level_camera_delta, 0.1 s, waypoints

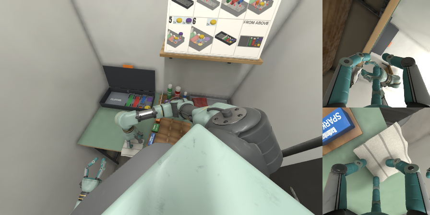R -179 704 277, -1 100 -5, -94 -2 -34, 52, tips 0 -34 147, 29 17 146, -29 17 146. L -360 723 159, 12 0 99, -87 -48 10, 33, tips 0 25 147, 21 -12 147, -22 -12 147. Base. Head -42 52. Camera 1538, 0 79 61, 100 0 0

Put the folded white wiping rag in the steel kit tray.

R504507523495499501501t500500500i500500500m500500500 L500503499500500500501t500500500i500500500m500500500 B500500500 E503500
